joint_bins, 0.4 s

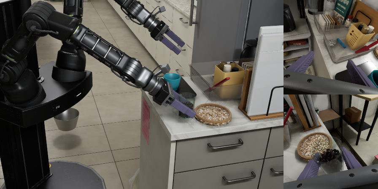R joints -14 39 -1 93 30 0 122, 735 2 992, 73 39 -56, 51 -86 6, 57. L joints 19 -17 1 135 97 -8 66, 513 384 1065, 78 20 -59, 25 -97 0, 92. Torso joints 531. Camera 1137 -1082 1636, -43 78 -46, 87 50 2

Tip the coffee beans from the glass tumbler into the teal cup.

118 123 128 126 107 146 101 115 128 128 128 128 128 128 128 213 128
